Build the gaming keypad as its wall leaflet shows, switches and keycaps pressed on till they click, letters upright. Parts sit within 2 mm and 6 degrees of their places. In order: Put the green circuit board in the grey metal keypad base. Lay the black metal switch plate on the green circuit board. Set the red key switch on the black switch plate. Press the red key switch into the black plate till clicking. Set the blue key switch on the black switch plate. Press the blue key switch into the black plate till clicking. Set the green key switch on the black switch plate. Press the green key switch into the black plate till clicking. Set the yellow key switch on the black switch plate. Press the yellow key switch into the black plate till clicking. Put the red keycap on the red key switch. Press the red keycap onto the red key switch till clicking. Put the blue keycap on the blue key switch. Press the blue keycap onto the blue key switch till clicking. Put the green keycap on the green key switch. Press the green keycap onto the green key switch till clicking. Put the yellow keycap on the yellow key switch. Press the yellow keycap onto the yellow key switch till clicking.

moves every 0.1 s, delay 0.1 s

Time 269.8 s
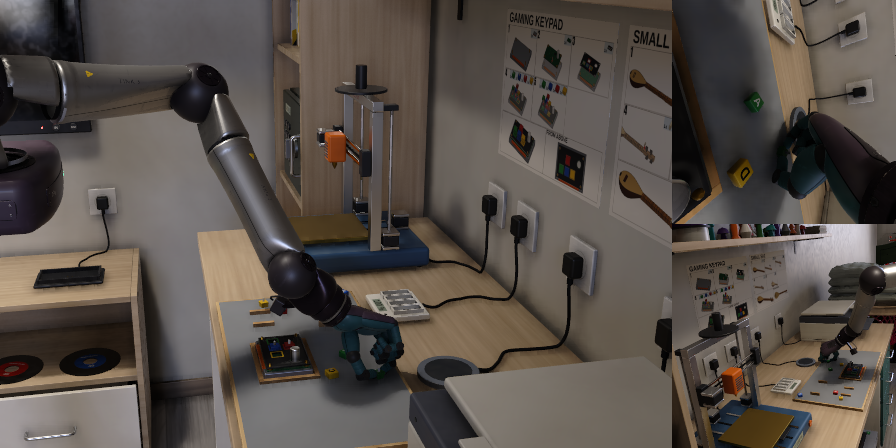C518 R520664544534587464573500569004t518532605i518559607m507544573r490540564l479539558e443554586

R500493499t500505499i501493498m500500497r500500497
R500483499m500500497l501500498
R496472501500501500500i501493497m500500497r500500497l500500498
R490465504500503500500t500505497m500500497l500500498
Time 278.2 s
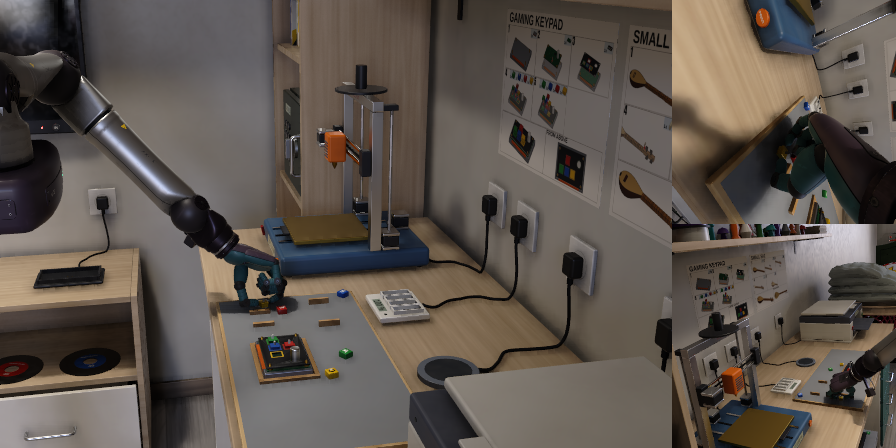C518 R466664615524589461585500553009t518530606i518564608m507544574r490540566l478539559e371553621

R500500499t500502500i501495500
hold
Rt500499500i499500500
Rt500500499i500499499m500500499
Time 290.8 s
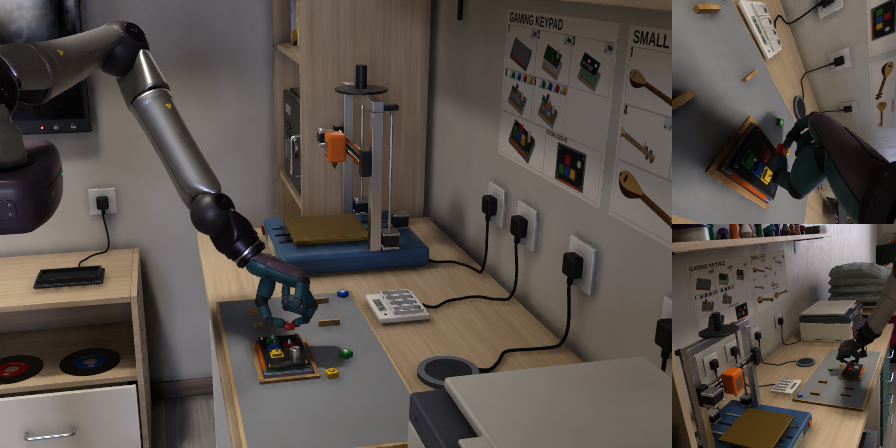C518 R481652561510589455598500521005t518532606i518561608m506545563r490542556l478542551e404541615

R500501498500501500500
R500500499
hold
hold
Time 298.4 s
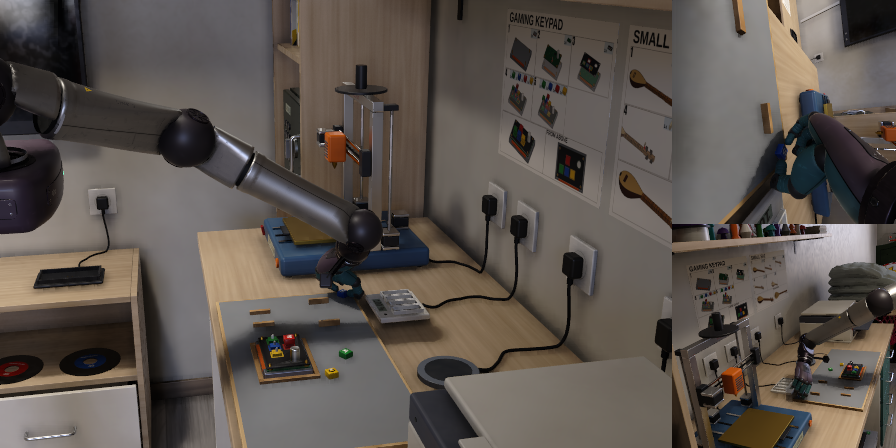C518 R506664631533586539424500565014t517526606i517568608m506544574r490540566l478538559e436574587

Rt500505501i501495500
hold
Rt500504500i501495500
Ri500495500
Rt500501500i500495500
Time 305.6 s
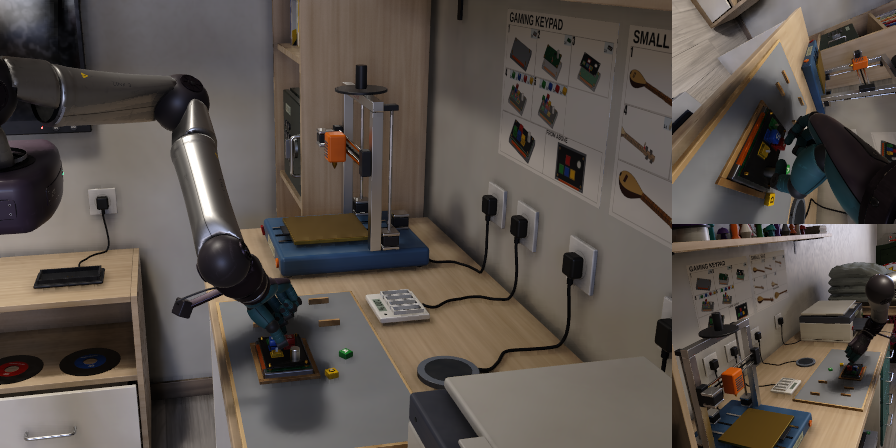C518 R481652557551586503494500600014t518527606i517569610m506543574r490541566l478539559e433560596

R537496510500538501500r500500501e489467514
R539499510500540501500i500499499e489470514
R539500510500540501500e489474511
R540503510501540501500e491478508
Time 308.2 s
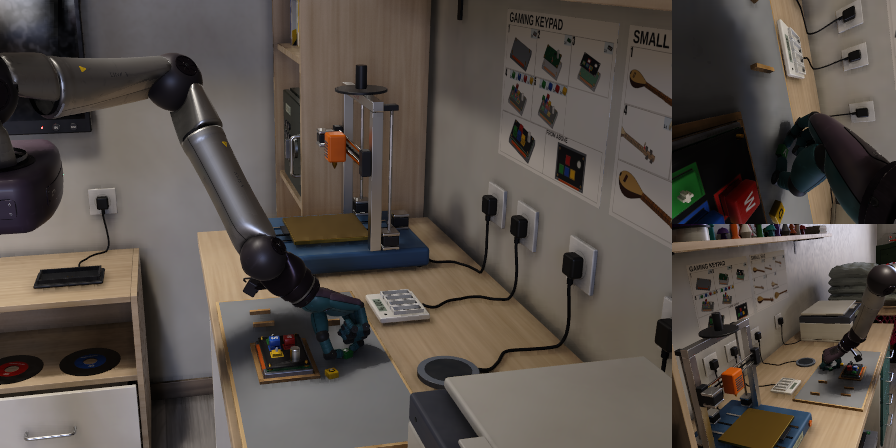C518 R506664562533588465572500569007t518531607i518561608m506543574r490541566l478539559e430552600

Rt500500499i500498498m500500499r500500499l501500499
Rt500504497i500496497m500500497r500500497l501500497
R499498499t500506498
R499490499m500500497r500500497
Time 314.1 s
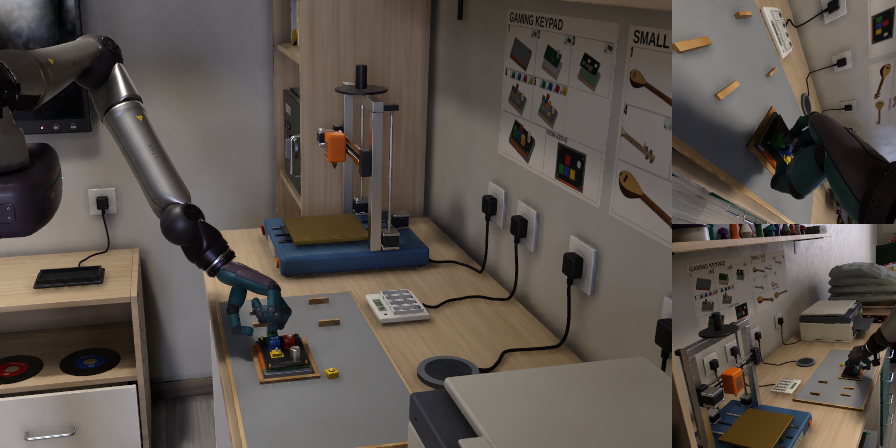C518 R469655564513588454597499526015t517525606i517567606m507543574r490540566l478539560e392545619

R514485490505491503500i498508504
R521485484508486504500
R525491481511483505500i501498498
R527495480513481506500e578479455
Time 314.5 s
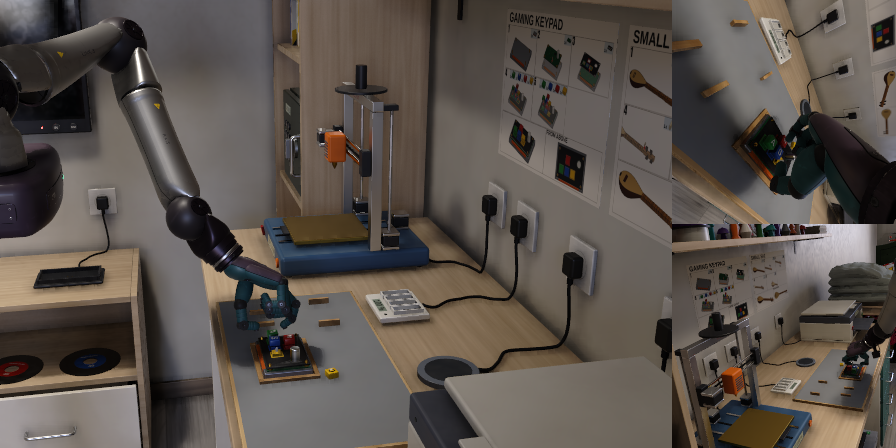C518 R475651561515591463592501538019t517524606i516574610m507543574r490540566l478539560e410535612

R528498480513481506500i501497498e574486449
R528499480513481507500i500498499e567491446
R529500480513481507500
R529500479512481508500
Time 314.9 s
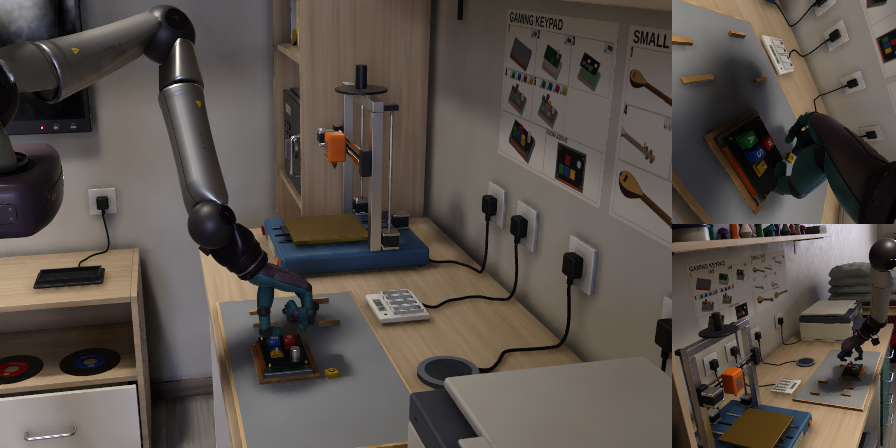C518 R484651555514597479582500557018t517524606i517570608m507543574r490540566l478539560e433532596

R530500479512481509500
R530501479511481509500
R529504479510481510500
R527508479509482510500
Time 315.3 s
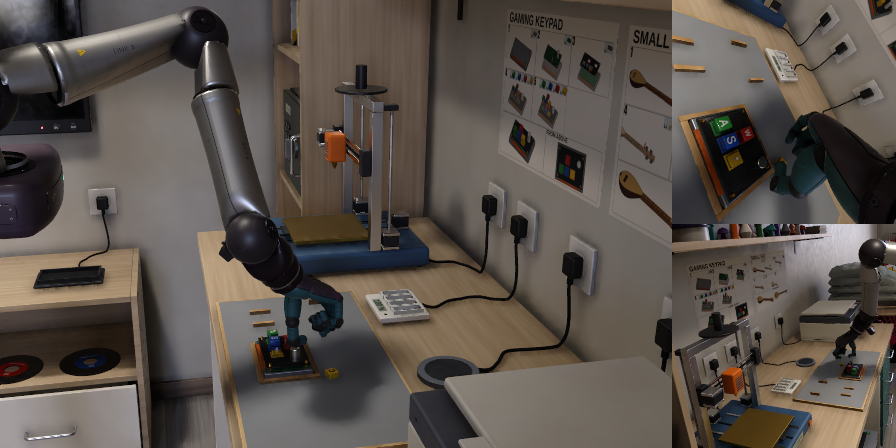C518 R493652550509599492570500572017t517524606i517570608m507543574r490540566l478539560e444532582

R520515483507486508500
R513520489504491505500
R505517495
R502510498501498501500
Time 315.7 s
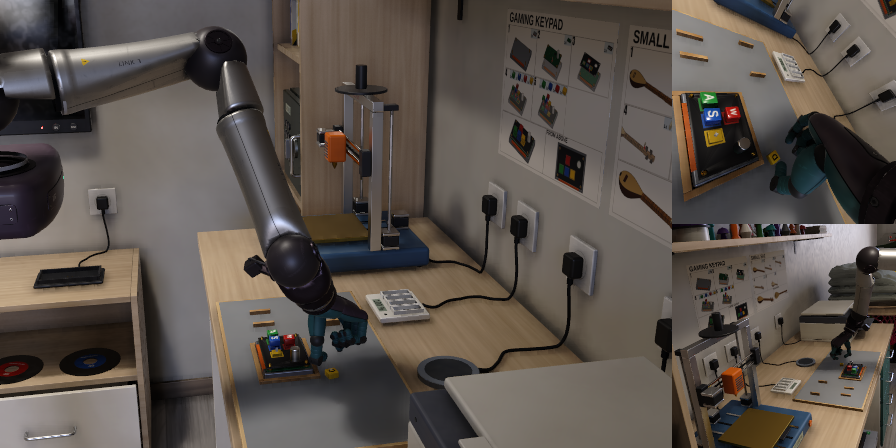C518 R500658546500600500558500582017t517524606i517570608m507543574r490540566l478539560e453540568

R500503499
hold
hold
R499506499
R499513500
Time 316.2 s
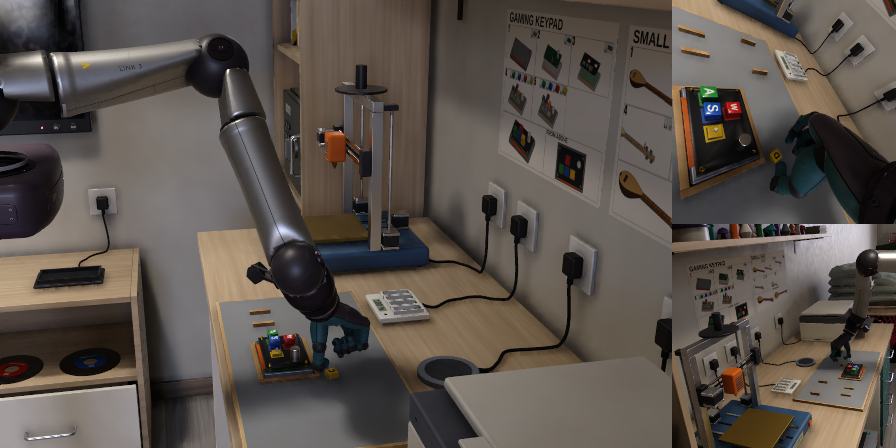C518 R500659546500600500557500582017t517524606i517570608m507543574r490540566l478539560e454541567

R499517500
R499515499
R499510499
hold
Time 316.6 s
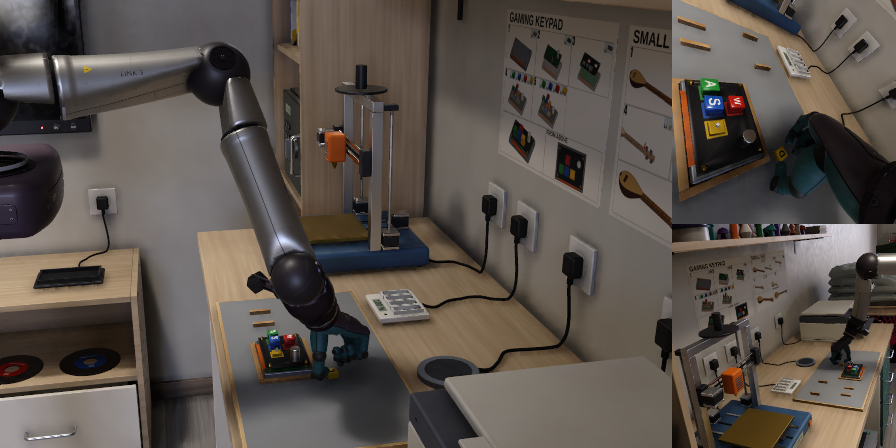C518 R500664546500600500557500582017t517524606i517570608m507543574r490540566l478539560e454545566

hold
hold
hold
Rt501504500i501495500
hold
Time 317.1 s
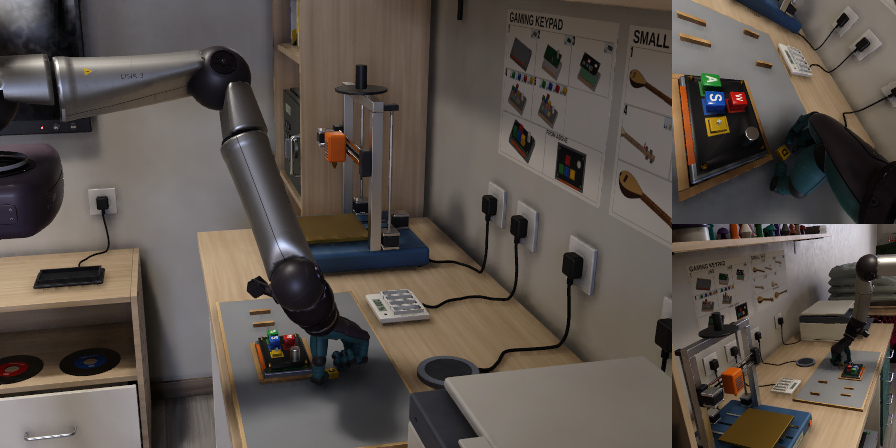C518 R500665546500600500557500582016t517525606i517569608m507543574r490540566l478539560e454545566

Ri501495500
Rt500502500i500495500
Rt500502500i500495500
Rt500502500i501495500
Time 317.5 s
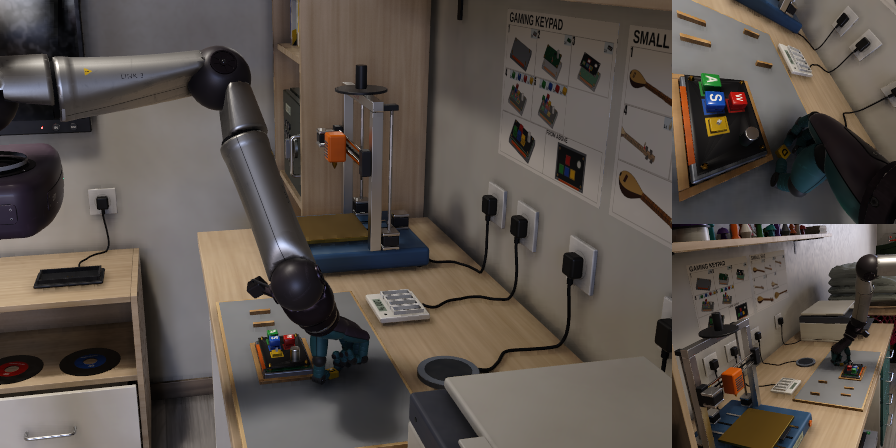C518 R500665546500600500557500582010t518528606i518563608m507543574r490540566l478539560e454545566

Rt500503500i501495500
Rt500499500i500499499
Rt500502499i500498498m500500499l501500499
Rt500504498i500496497m500500497r500500497l501500497
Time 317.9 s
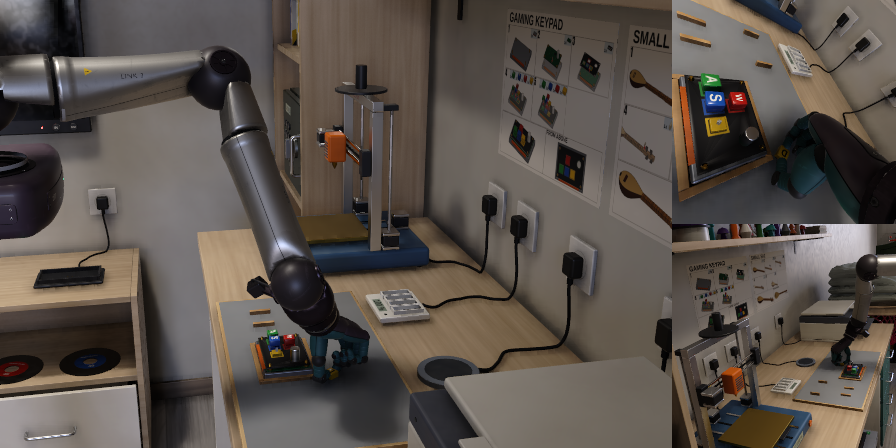C518 R500665546500600500557500582008t517529606i518560608m507543574r490540566l479539559e454545566

Rt501506498i501495498
Ri501495498m500500497r500500497
R499494500t500505497i501493497m500500497r500500497l501500497
R499484500t500505498m500500497
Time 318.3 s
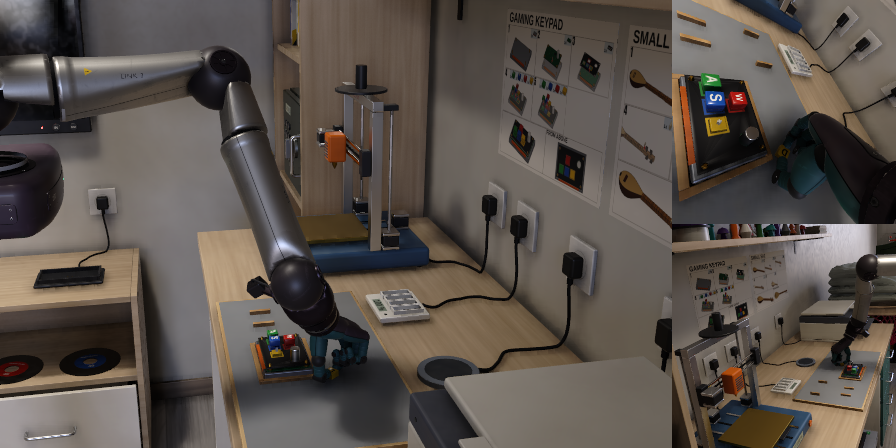C518 R500664546500600500557500582005t518531606i518560608m507543570r490540562l479539556e454545566

R498474500500497499500m500500497r500500497
R496466501500491499500m500500497r500501497l500500498
R493467502500481500500
R490472503500472500500m500500497r500501497l500501498
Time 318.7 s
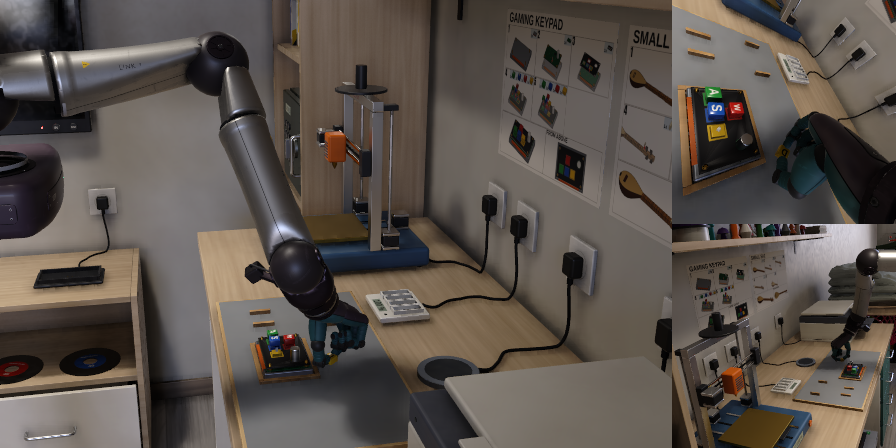C518 R499656546501600500553500585005t518531607i518560608m507543567r490541559l479539554e454540567

R488480504500464501500
R487487504500461501500
R486492505500459501500m500501498r499501499l500501499e500512503
R486495505500459500500
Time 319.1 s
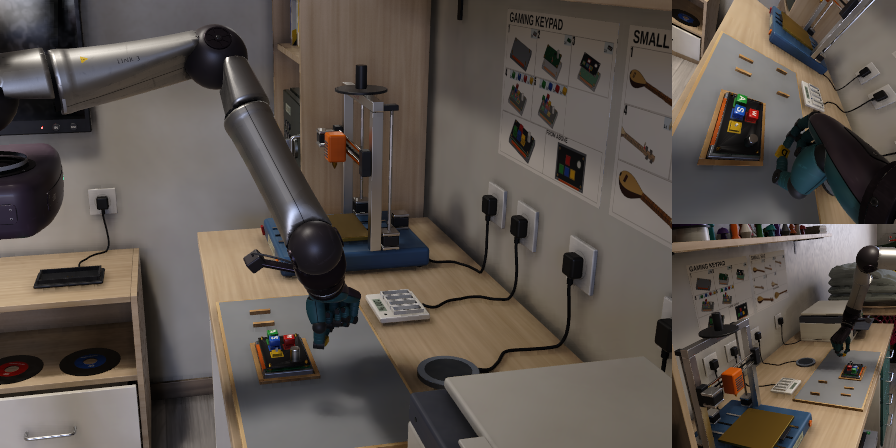C518 R495650548501600500510500599005t518531607i518560608m507544564r490541557l479540552e453538568

R485497506500459500500
R486498505500460500500m500501499r500501499l500501499
R486499505500460501500
R486499505500460501500
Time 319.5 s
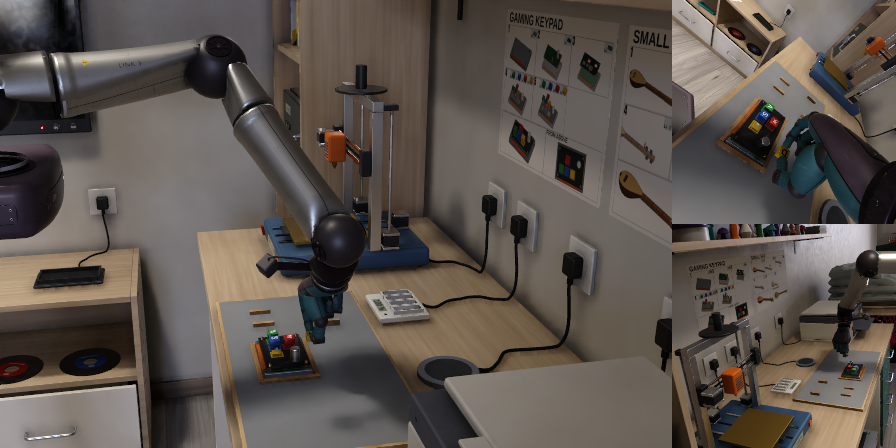C518 R490649550501600500464501593006t518531607i518560608m507545562r490542556l478542551e452542570

R486499505500459501500
R486499505500459501500
R486499505500459501500
R486499506500459500500
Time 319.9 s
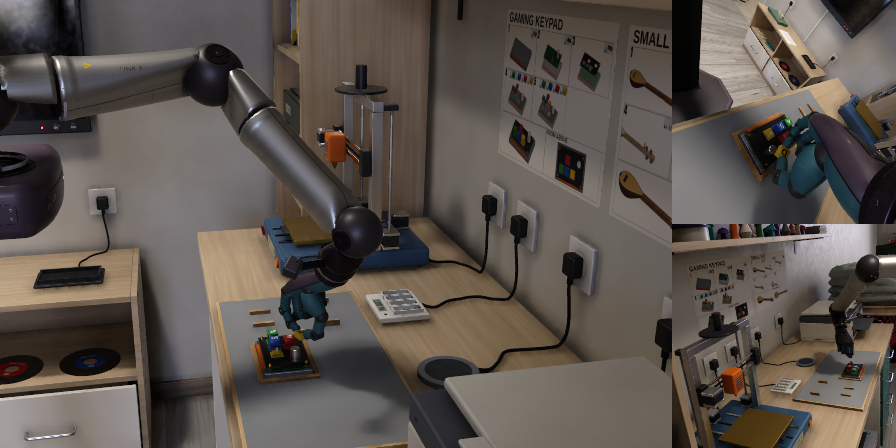C518 R486649552500600500426500567006t518531607i518560608m507545562r490543556l478542551e450546575

R486500505500460500500
R486500505500460500500
R486500505500459501500
R487499505500459501500e478509530
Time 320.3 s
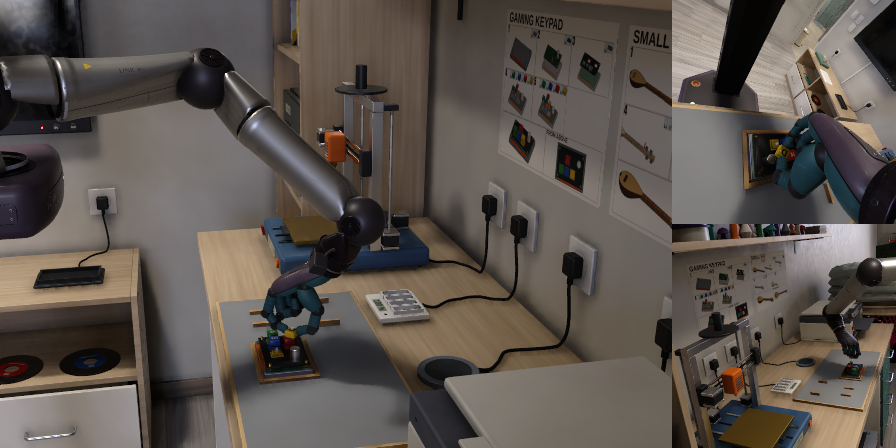C518 R482649554500600500404500527006t518531607i518560608m507545562r490543556l478542551e445548583

R486500505500459500500
R486502505500460500500
R488506505500465500500
R491511503500473500500
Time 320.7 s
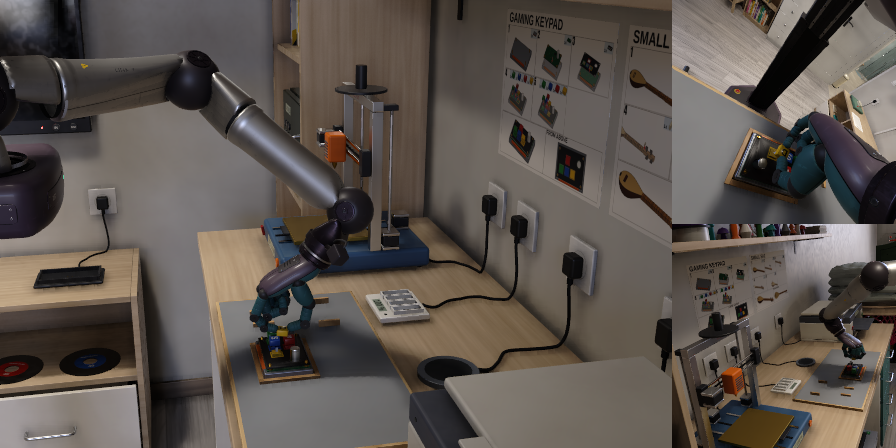C518 R477650555500600501402500482006t518531607i518560608m507545562r490543556l478542551e437550593

R494513502500482500500
hold
hold
hold
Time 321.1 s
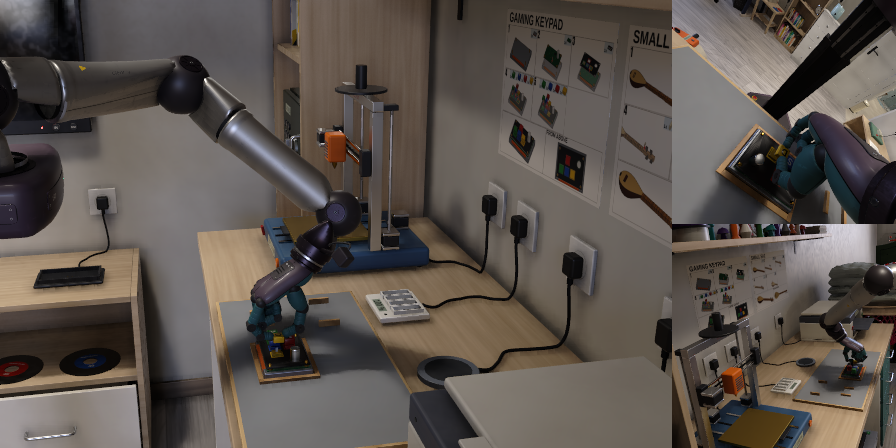C518 R476653556500600500406500467006t518531607i518560608m507545562r490543556l478542551e434553596

hold
R498503498499502500500
R498506498499503500500
R498508498t501505496i501493497r500501500
R498507499
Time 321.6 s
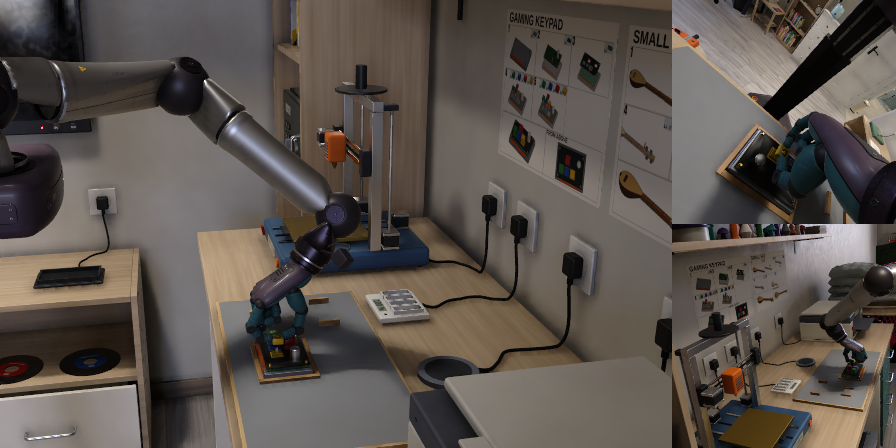C518 R476655556500600500405500468006t518531607i518560608m507545562r490543556l478542551e434554596

R499507499
R499506499
hold
hold
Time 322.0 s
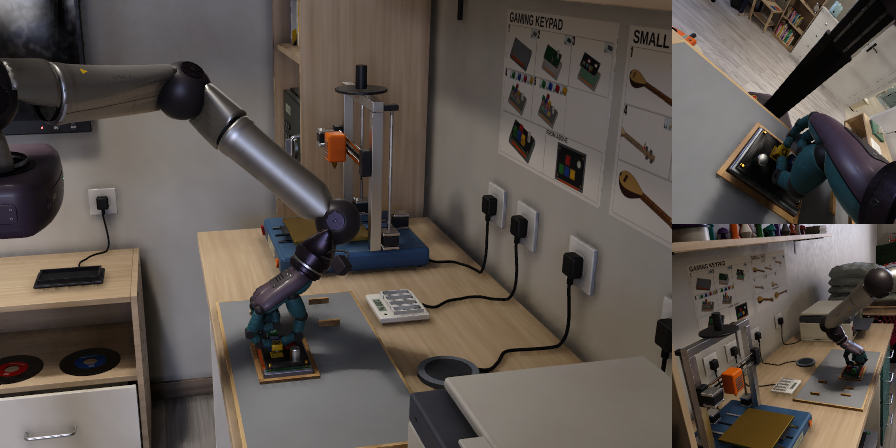C518 R476657556500600499405500469006t518532606i518561608m507545562r490543556l478542550e435555595

hold
Rt500503498i501495498
Rt500501499i500498499
Rt500499500i500501500
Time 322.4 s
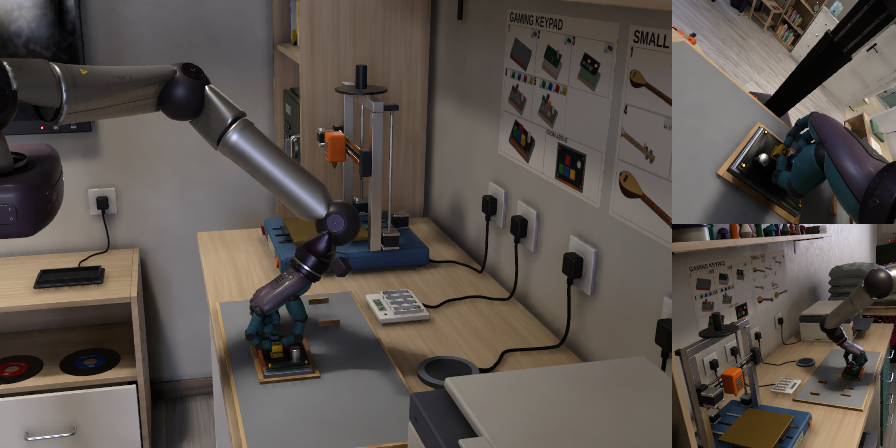C518 R476657556500600499405500469006t518532606i518561608m507545562r490543556l478542550e435555595

Rt500496501i500503500
Rt500494502i500505500
Rt500495501
Rt499499499i499503500m500499504r500499502l500499501
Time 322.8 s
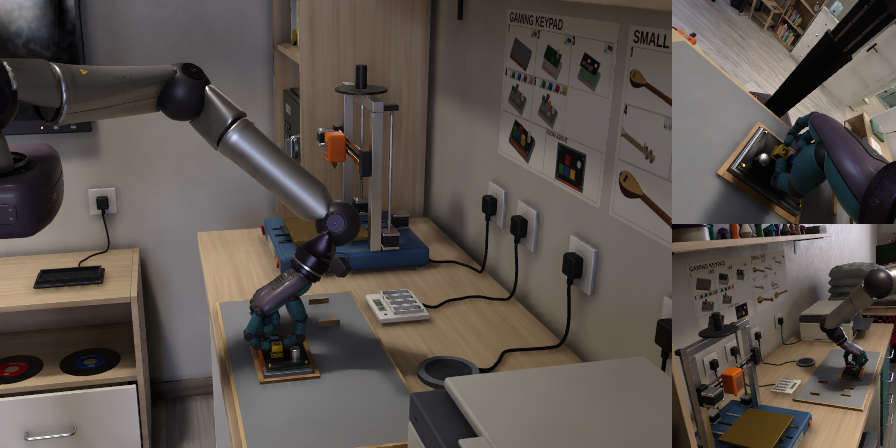C518 R476657556500600499405500469014t518526608i518566608m507545562r490543556l478542550e435555595

Rm500499506r500498506l501498505
Ri500500499r500499504l500498504
R500493499m500500506r500497504l501499506
R502488500m500500506r500498504
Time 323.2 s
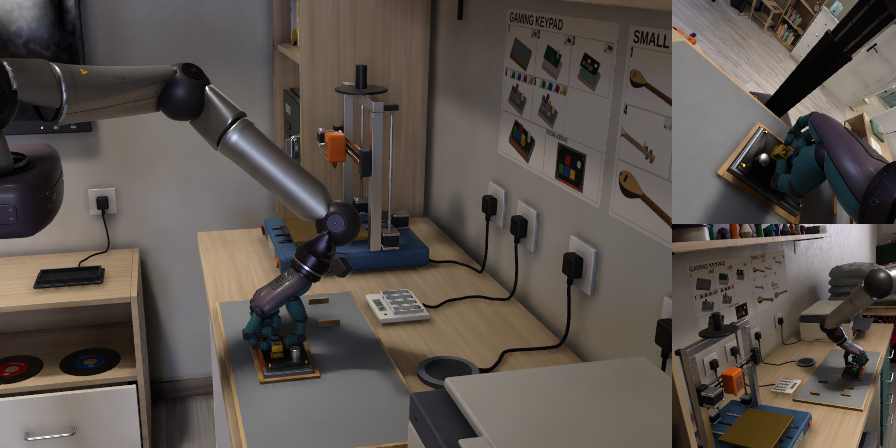C518 R476657556500600499405500469013t517527606i517566608m507544569r490541561l478540555e435555595

R510488502l501500504
R516493504l500500502
R515500503m499500501r500500502
R509506501
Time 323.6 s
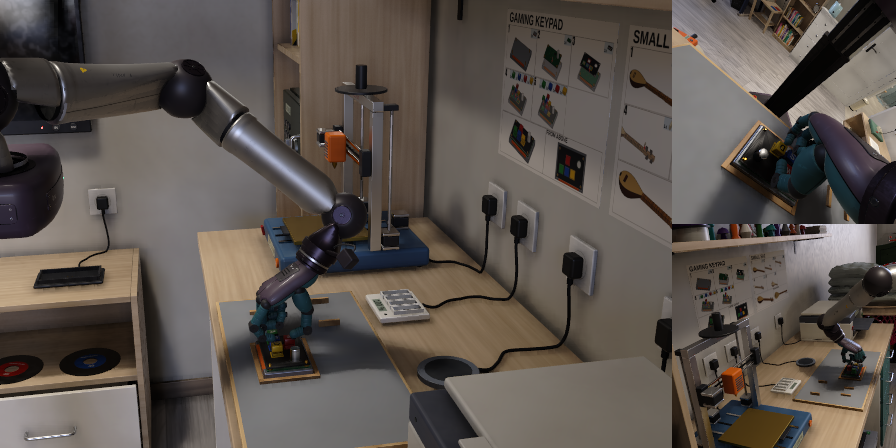C518 R479654557500600500405500469013t517527606i518566607m507544573r490540564l479539559e435554595

R503509499
R500510499r500501501
R500508500
R500507500
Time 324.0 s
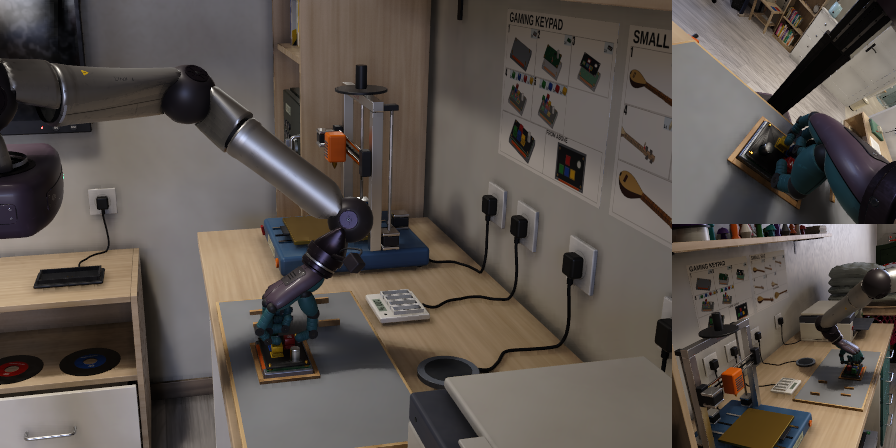C518 R480656557499600499405499469013t517527606i518566606m506544574r490540566l478539559e437556593

Ri499501502
Ri499501503
Ri499501504
hold
R500499500t499487503i497515506
R499487500t497487507i496520509
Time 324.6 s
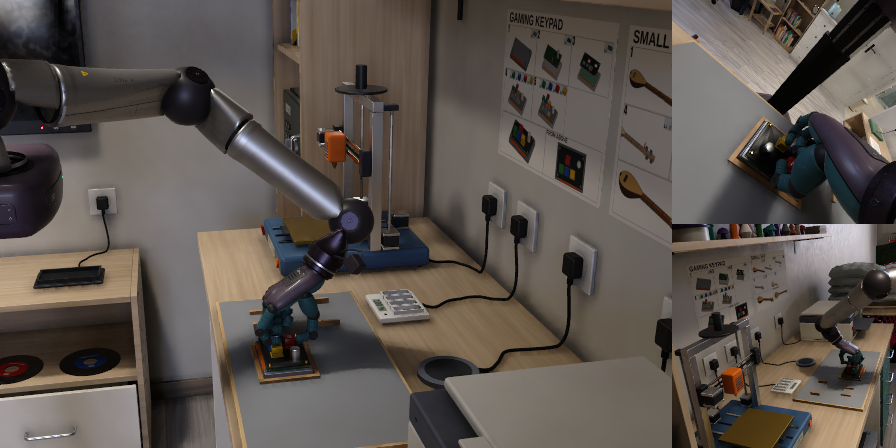C518 R481656557499600499405499469013t517527606i518567606m506544574r490540566l478539559e437557592

R494475499t497488506i496522509
R484464497t498493504i496523507
R472461494i500506502
R461463491i501495499
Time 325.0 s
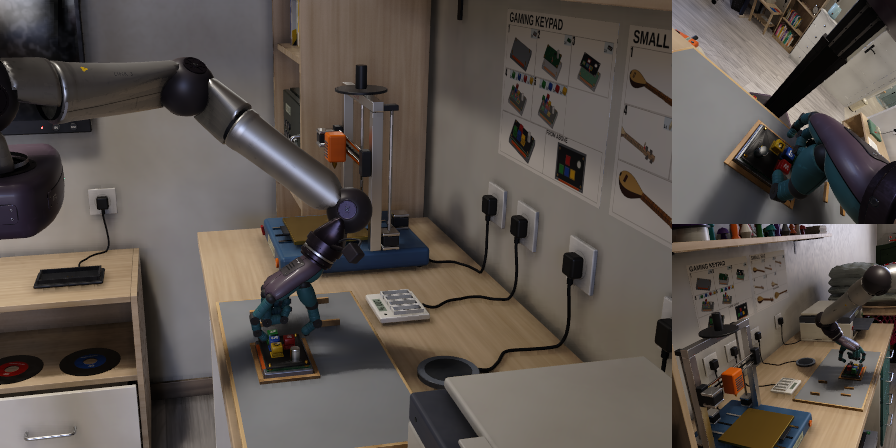C518 R478648557500600499405500469041t514512613i513592616m506544574r490540566l478539559e434548597

R455469489t501499500i502491498
R456474489i501494499
R465481491
R478489494i500499500
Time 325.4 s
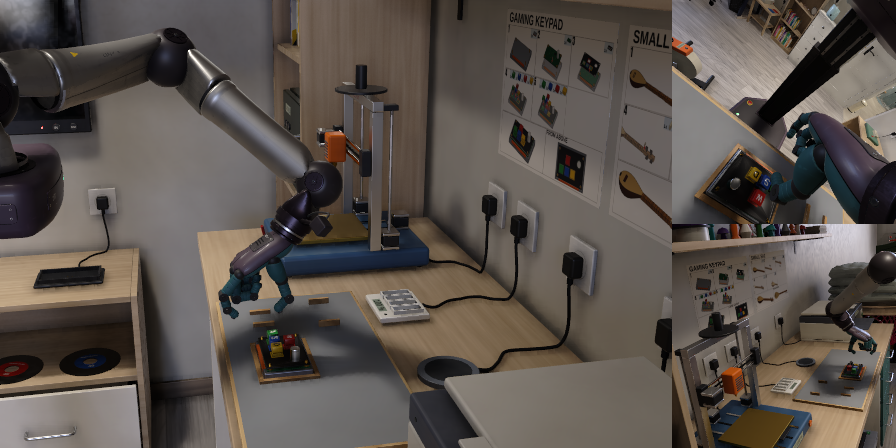C518 R465638554500600500405500469038t515511613i515584615m506544574r490540566l478539559e425539603

hold
hold
hold
hold
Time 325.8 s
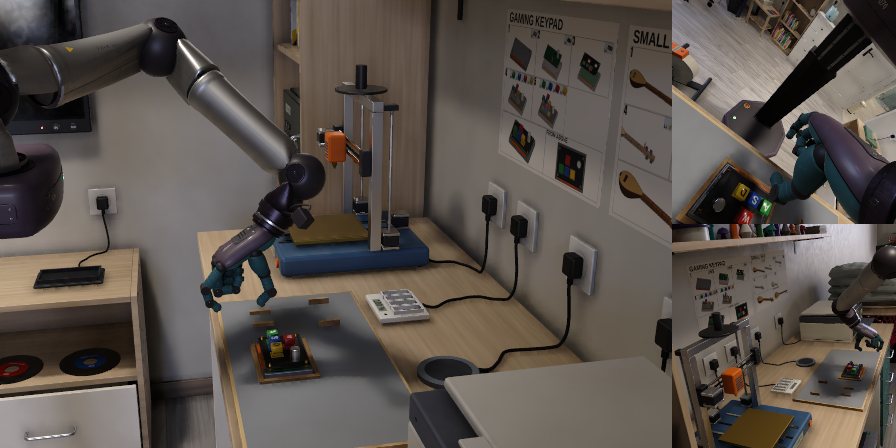C518 R461637553500600500405500469038t515511613i515583615m506544574r490540566l478539559e424538604

hold
hold
hold
hold
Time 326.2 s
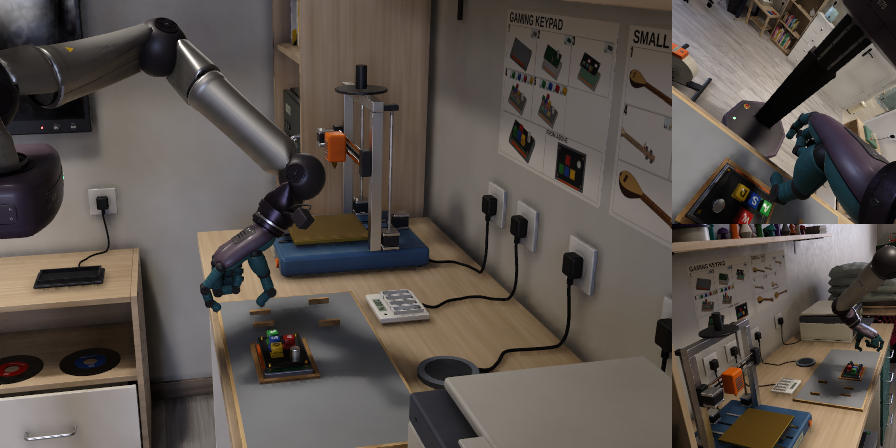C518 R461637553500600499405500469038t515511613i515583615m506544574r490540566l478539559e424538604

hold
hold
hold
hold
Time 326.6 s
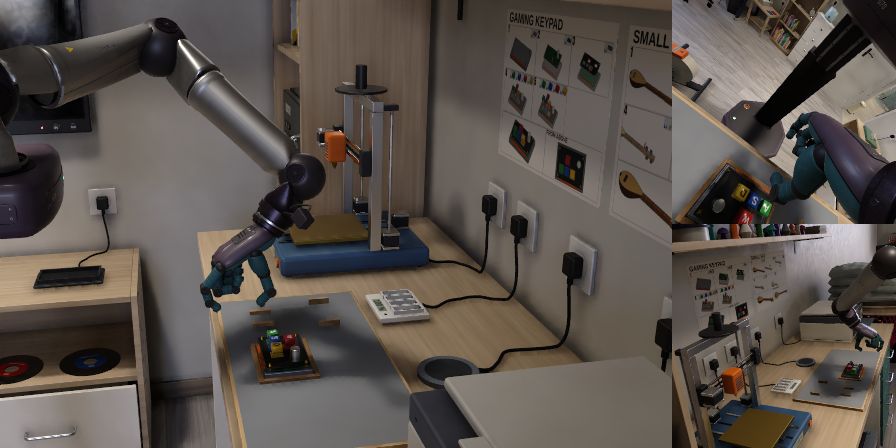C518 R461637553500600499405500469038t515511613i515583615m506544574r490540566l478539559e424538604

done
